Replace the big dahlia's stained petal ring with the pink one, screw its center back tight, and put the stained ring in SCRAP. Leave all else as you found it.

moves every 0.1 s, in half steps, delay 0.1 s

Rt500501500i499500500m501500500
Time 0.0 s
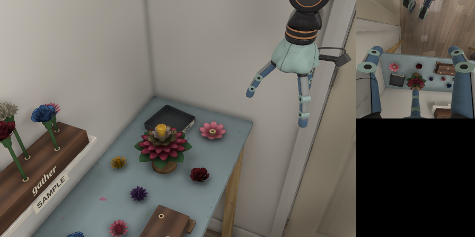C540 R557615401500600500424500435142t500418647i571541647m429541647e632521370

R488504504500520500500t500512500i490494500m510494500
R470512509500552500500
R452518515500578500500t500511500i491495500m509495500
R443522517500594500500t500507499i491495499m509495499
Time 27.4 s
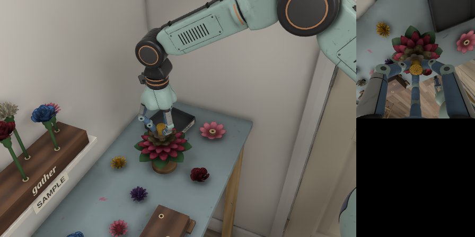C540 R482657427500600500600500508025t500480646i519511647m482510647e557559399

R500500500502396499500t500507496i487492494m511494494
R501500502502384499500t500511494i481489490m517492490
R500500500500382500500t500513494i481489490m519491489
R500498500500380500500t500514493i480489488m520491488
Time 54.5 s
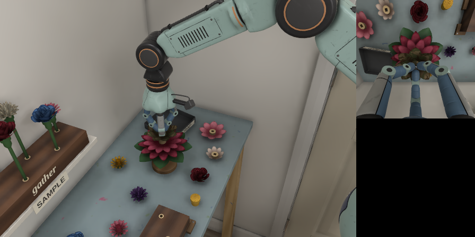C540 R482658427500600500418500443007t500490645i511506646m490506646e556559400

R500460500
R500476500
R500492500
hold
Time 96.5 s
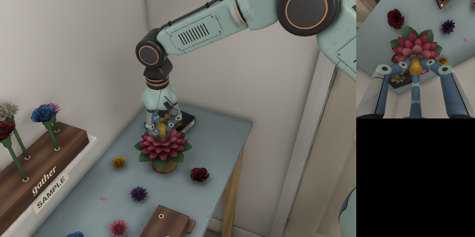C540 R482657427500600500401500516022t500481646i516510647m484510646e556559400

R502498499498616501500
R500498500500616500500
R499500498500618500500
R499500498500618500500
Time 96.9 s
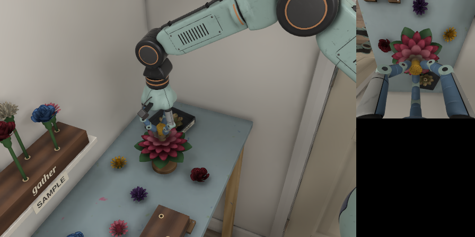C540 R482657427500600500449500586022t500481646i516510647m484510647e556559400

R500498500498616501500
R500498500501616502500
R500500500501618502500
R499500498500616500500
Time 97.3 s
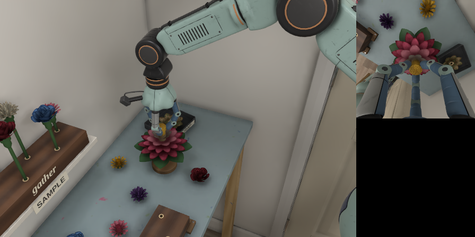C540 R482657427500600500534500594022t500481647i516510647m484510647e556559400

R500498500500616500500t500517491i479485486m521486486
R500500500500616500500
R500500500500610500500
R500498500500570500500
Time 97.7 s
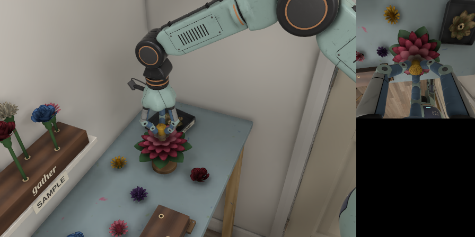C540 R482657427500600500593500536022t500481646i516510647m484510646e556559400

R500498500500526500500
Rt500515493i481488489m518488489
Rt500512495i485490492m514490492
hold
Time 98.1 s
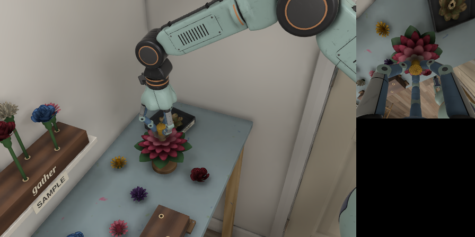C540 R482657427500600500600500505022t500481647i517510647m484510646e556559400

hold
Rt500513494
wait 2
Rt500507497i492495496m508495496
R500498500500498500500t500500501i499500500m501500500
R500498500500488500500t500498500i502501500m498501500
R500498500500472500500t500496500i504502500m497502500
R500500500500438500500t500494499i505502499m495503499
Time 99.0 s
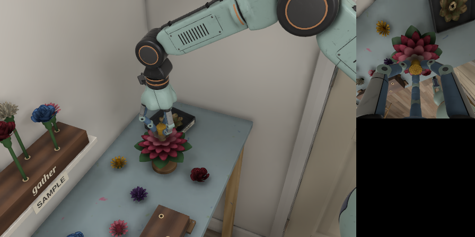C540 R482657427500600500600500509025t500479648i518511647m483511647e556559400

R500500500500402500500
R500500500500384500500t500498500m497501500
R500500500500382500500
R500500500500384500500
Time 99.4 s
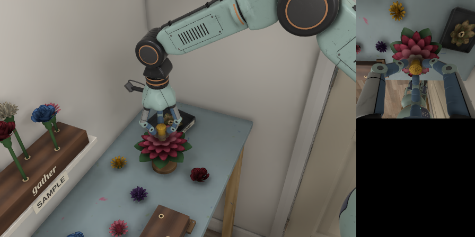C540 R482657427500600500574500567035t500474647i522513647m478513646e557559400

R500500500500384500500
R500500500500384500500
R500500500500382500500
R500500500502380499500i499500500
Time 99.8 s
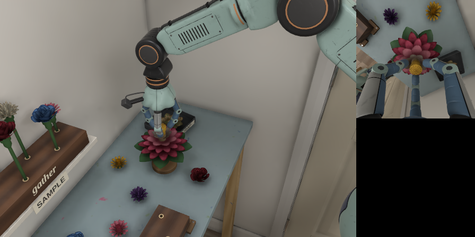C540 R482657427500600500497500600035t500474647i523513647m478513647e557559400

R500500500502384499500
R500500500500382500500
R500500500500384500500
R500500500500382500500
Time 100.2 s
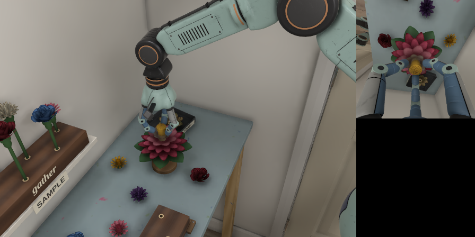C540 R482657427500600500421500561035t500474647i522513646m478513647e557559400

R500500500500384500500
R500500500500382500500
R500500500502382499500
R500500500502384499500
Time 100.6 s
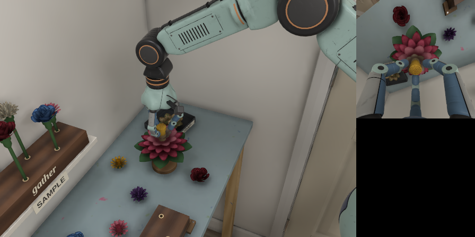C540 R482657427500600499403500477035t500474647i522513646m478513647e557558400

R500500500500382500500
R500500500500380500500
R500500500500382500500
R500500500502384499500
